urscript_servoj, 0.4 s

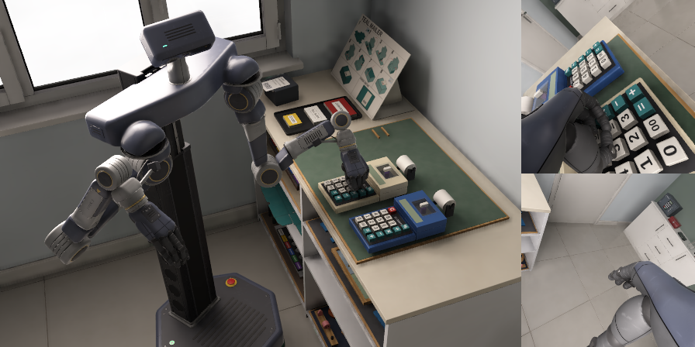R joints 104 68 -37 129 94 -109 15, 273 -367 320, 1 0 -100, 100 1 1, 96, tips 15 -12 123, 21 106 124, 4 106 125, -13 107 122, -28 104 102. L joints 19 14 32 100 31 -105 -75, 384 361 46, 2 0 -100, -83 56 -2, 0, tips 16 -39 104, 20 -51 104, 7 -44 67, -10 -42 60, -21 -40 54. Torso joints 593. Base. Camera 1175 -1052 1406, -50 60 -62, 80 60 -7
servoj([1.8073, 1.1927, -0.6385, 2.2598, 1.6342, -1.8970, 0.2577]) # right
rq_move(0) # right
set_thumb([0.015, -0.012, 0.123]) # right
set_index([0.021, 0.106, 0.124]) # right
set_middle([0.004, 0.106, 0.125]) # right
set_ring([-0.013, 0.107, 0.122]) # right
set_little([-0.028, 0.104, 0.102]) # right
servoj([0.3359, 0.2506, 0.5591, 1.7463, 0.5458, -1.8388, -1.3009]) # left
rq_move(255) # left
set_thumb([0.016, -0.039, 0.104]) # left
set_index([0.020, -0.051, 0.104]) # left
set_middle([0.007, -0.044, 0.067]) # left
set_ring([-0.010, -0.042, 0.060]) # left
set_little([-0.021, -0.040, 0.054]) # left
set_torso([0.593])
set_base([0.000, 0.000, 0.0000])

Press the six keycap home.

servoj([1.8063, 1.1978, -0.6344, 2.2572, 1.6392, -1.8979, 0.2598]) # right
servoj([0.3366, 0.2612, 0.5531, 1.7669, 0.5336, -1.8734, -1.2795]) # left
set_thumb([0.019, -0.055, 0.097]) # left
set_index([0.022, -0.039, 0.099]) # left
set_middle([0.007, -0.044, 0.064]) # left
set_ring([-0.010, -0.043, 0.057]) # left
set_little([-0.021, -0.041, 0.053]) # left
set_torso([0.591])
set_base([0.000, 0.000, -0.0006])
